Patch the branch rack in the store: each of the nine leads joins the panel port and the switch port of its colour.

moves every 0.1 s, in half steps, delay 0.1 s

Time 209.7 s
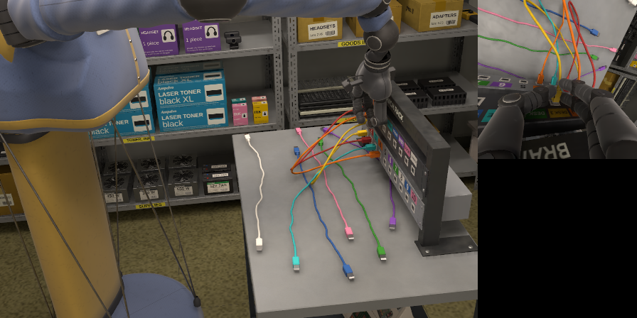C529 R573659577501594533473468591004t500487674i515511677m485516679e485548487

R520498504501500490500
R520498504501500490500
R521498505
R521498505
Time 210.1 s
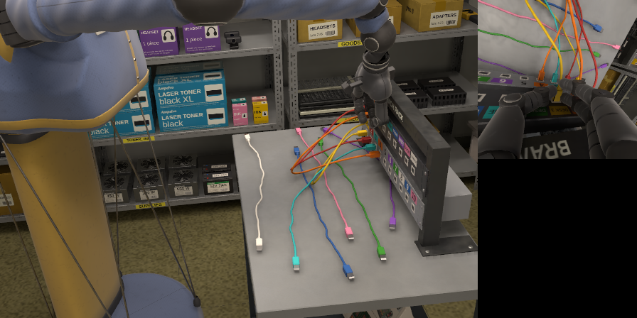C529 R574659577505594534472469591004t500488675i515513677m485517679e484549486

R521498505499502496500
R517498506e501496503
R509498505t500507497i500493498m500488496
R499500504t500503499i500496499m500491497
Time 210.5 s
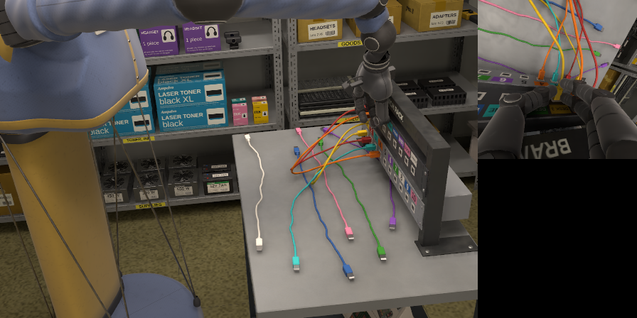C529 R575659577506594534472469591004t500488675i515513677m485516679e485548486

R494500504t500501500i500498500m500494498
R492500504
Rt500503499i500498500m500492498
hold
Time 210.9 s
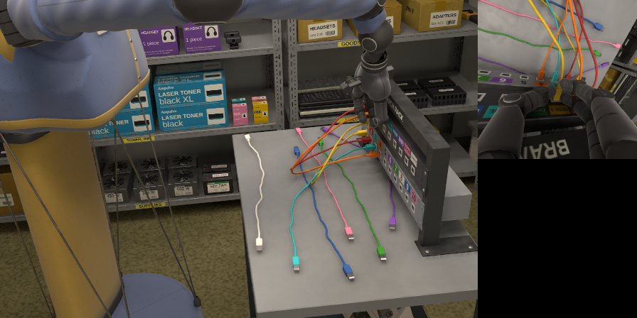C529 R574659577507594534472469591005t500487675i515513677m485516679e483548484

Rt500505498i500496499m500491497
hold
R497496501t500507497i500495498m500490496
hold
Rt500508497i500494498m500489496
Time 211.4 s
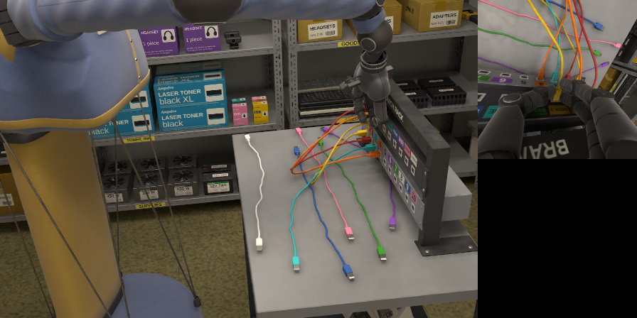C529 R574659577507594534472469591005t500486675i515512677m485515679e483548484

R497498503t500505498i500497499m500492497
hold
Rt500502499i500499500m500494498
R497498501t500503499
hold
Rt500503499
Rt500502499i500501500m500495498
Rt500497500i500504500m500500498
Rt500492501i500508501m500505499
Rt500492501i500509501m500506499
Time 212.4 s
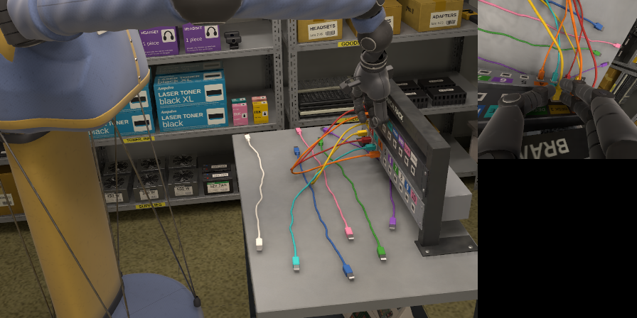C529 R574659577507594534472469591007t500485676i515513677m485516679e483548483

Ri500507501m500506500
R499496504m500503500
Rt500499500i500501500
hold
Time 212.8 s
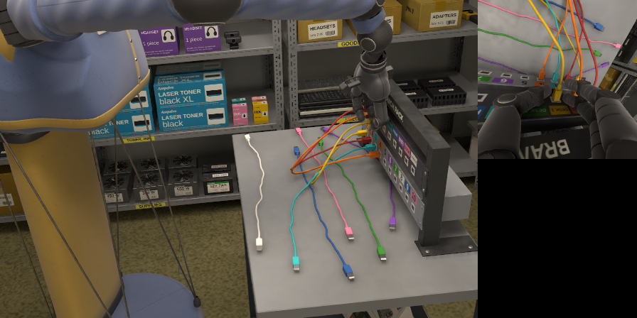C529 R574659577507594534472469591022t500477677i515522678m485522678e483548483

R497494503
R492486504
R486470504
R478452501
R472446482501500498500
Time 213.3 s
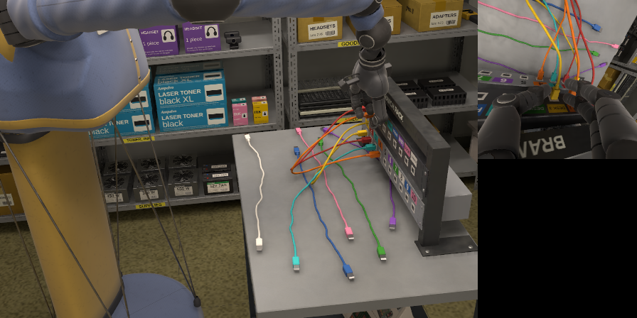C529 R573656577508594534472469591022t500477677i515522678m485522678e482546483

R471450454501500496500
R481466426504500493500e441492438
R500480405508502488500e434506431
R514490395509502486500e431522428
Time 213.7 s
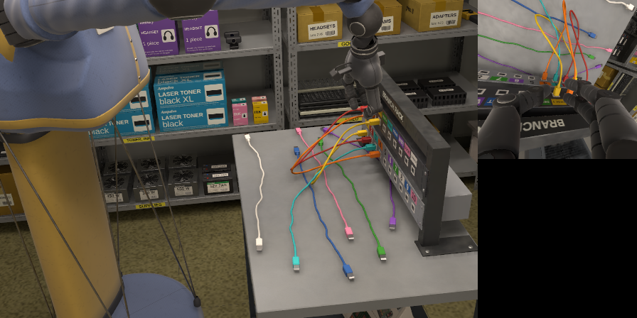C529 R568647568511593535471469591022t500477677i515522678m485522678e472542474

R521496393510502484500e434530433
R522506398510502482500e436538438
R522520402511502480500e436542440
R520542410511502480500
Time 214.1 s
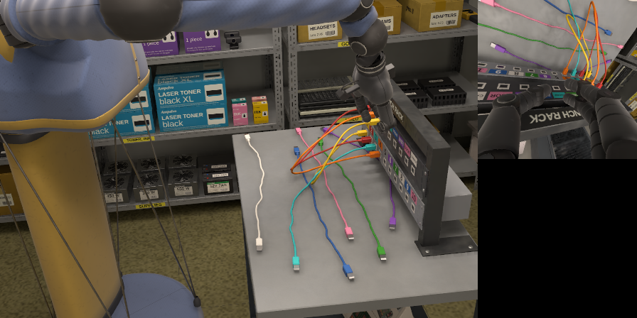C529 R572646546521589541469466589022t500477677i515522678m485522678e458547460

R516562421508502482500
R513584437508502482500
R509596454509502480500
R504598470509502480500e465580471
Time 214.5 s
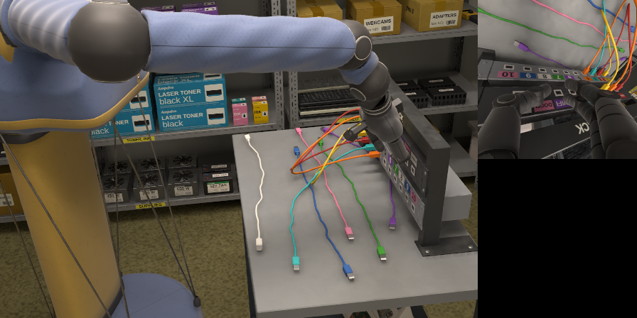C529 R576658529533582547465465587022t500477677i515522678m485522678e448559451

R499592483509502480500e472572478
R498578493509502480500
R498564499508502482500
R497548501504502487500
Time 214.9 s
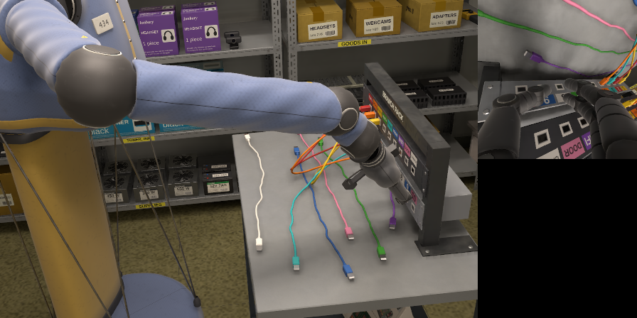C529 R577678524543574551461464585022t500477677i515522678m485522678e441573446

R499532504503500491500
R499516504502500494500
R499510504
hold
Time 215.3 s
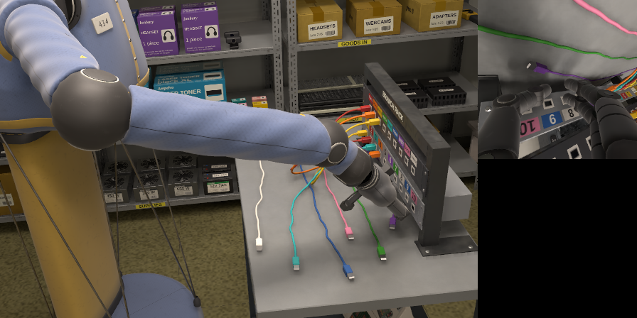C529 R577686524548569553458465584022t500477677i515522678m485522678e439580445

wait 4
R499496504
hold
hold
hold
R501502504
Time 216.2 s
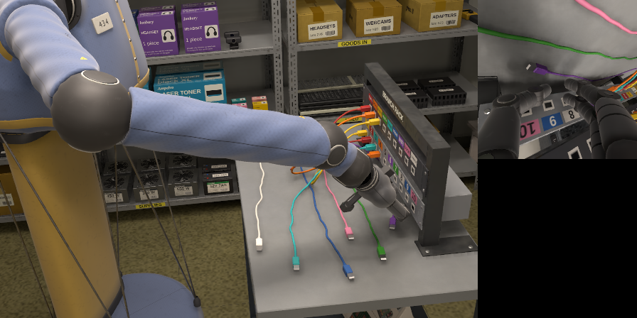C529 R577686524549569553459465584022t500477677i515522678m485522678e439581445

R502510507
R501520509
R501526509
R501524509
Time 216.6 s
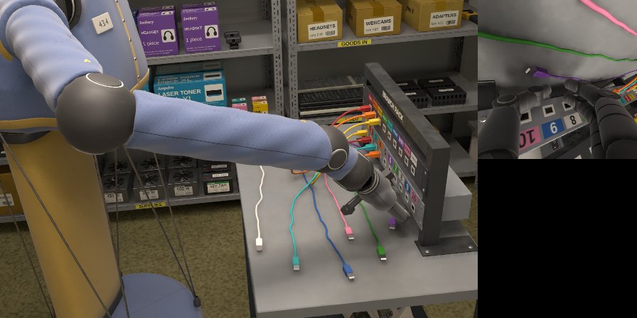C529 R578689524549569553459465584022t500477677i515522678m485522678e440582446

R500516506e513510506
R499508504
hold
hold
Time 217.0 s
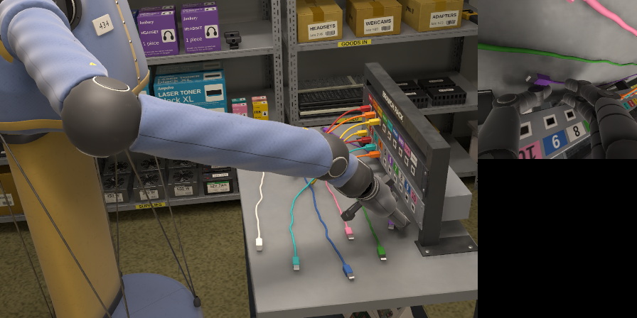C529 R578693525549569553459465584022t500477676i515522678m485522678e442584447

R493498502
R489498502
R478498501t500499500
R472498501
R466498499
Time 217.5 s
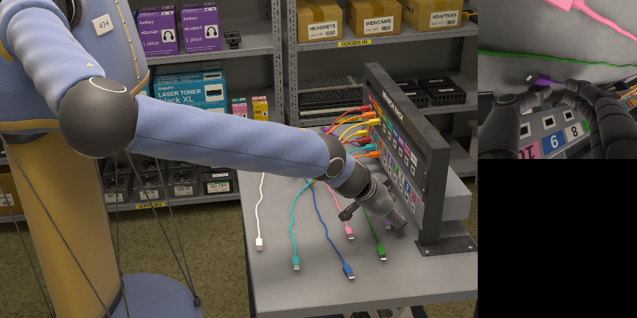C529 R576693525549569553459465584022t500477676i515522678m485522678e440584446

R465498499t500498501
R465498499
R466498499
R466500501e478498490
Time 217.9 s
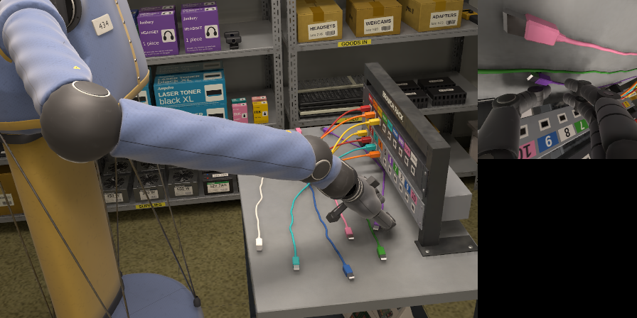C529 R570693525549569553459465584022t500477676i515522678m485522678e434584443

R468500502e480496491
R475500500
R484500499
R491500501
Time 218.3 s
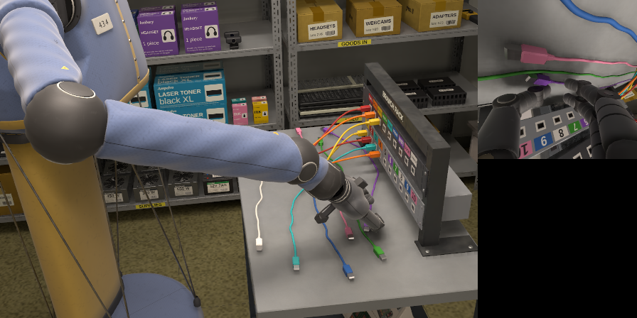C529 R563693524549569553458465584022t500477677i515522678m485522678e430583441

R497498503
R501492504
R503486505
R503472503
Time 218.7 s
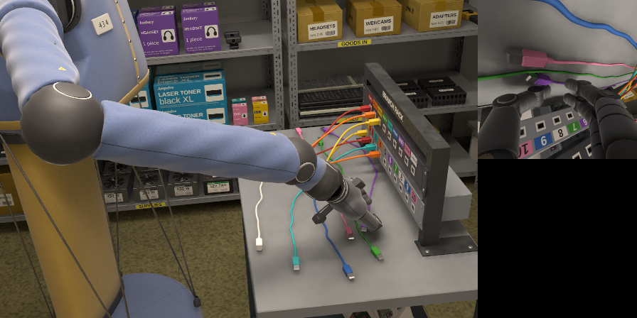C529 R562693524549569553459465584023t500476677i515522678m485522678e429583440

R501466503t500501500
R499474502
hold
hold
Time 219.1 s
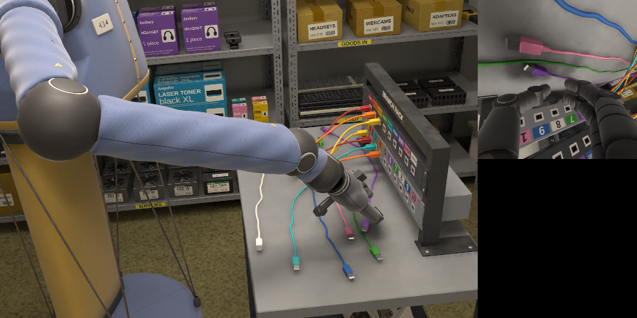C529 R563688524549569553459465584023t500477677i515522678m485522678e428581440

hold
hold
R499496504497510501500
R499496504496522505500
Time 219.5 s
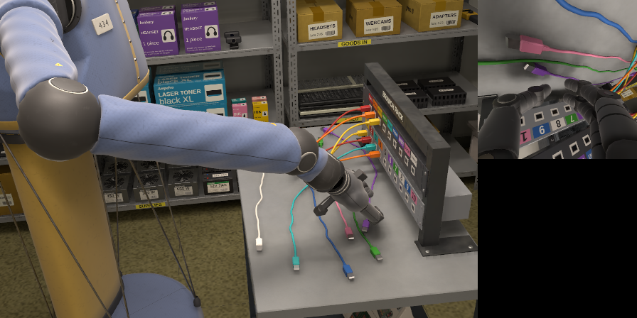C529 R563688524549569553459465584023t500477677i515522678m485522678e428581440

R496494505494538511500e504494501
R496494505490554516500
R497492508489564520500
R499492508490568522500e559482526
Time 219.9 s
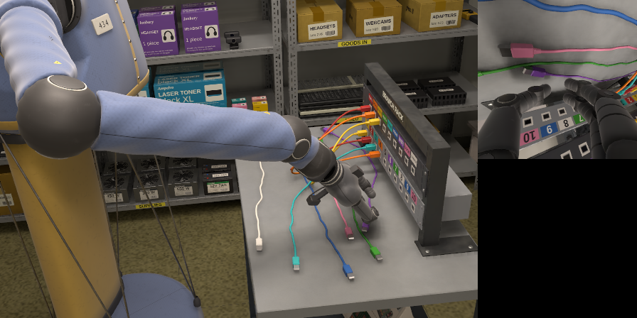C529 R563688524555575537484466593023t500477677i515522678m485522678e429580440

R500492506492568523500e575476534
R501492504494568523500e588476545
R501494504498568525500e597474556
R503494503500568525500
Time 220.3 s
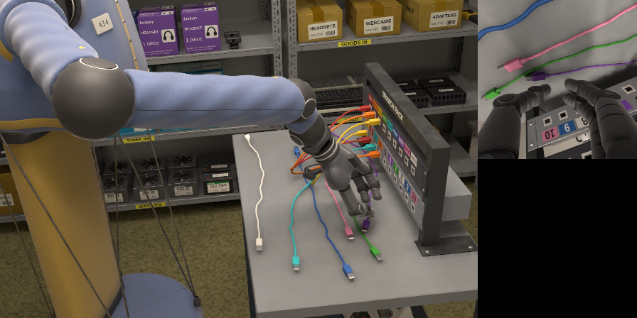C529 R563687524555583511527470591023t500477677i515522678m485522678e442575447

R503492503500566525500
R503492503502566526500
R502496501506566525500e581492565
R502496501509566524500
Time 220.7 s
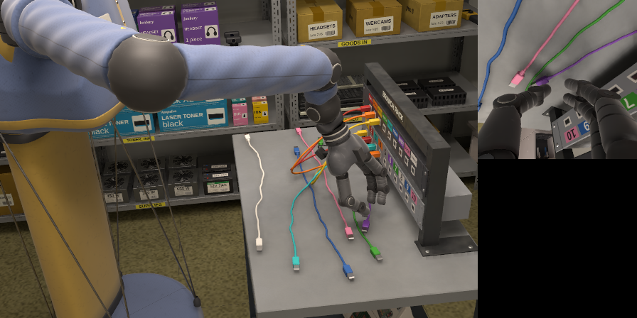C529 R563686523540591490570477568023t500477677i515522678m485522678e461572459

R501498498511566523500
R502498501514564522500
R502500501516564520500
R500500500518562516500
